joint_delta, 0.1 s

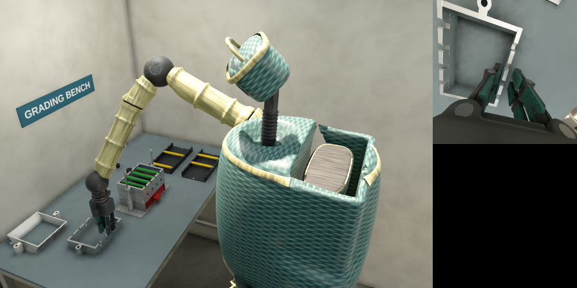R joints 119 -2 34 100 127 36 151, 685 79 65, 0 0 -100, -99 -10 0, 24. Torso joints 700. Base. Camera -201 869 1084, 38 -78 -50, -90 -43 -1

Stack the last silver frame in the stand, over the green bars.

R496498497499497496501500 B500500500
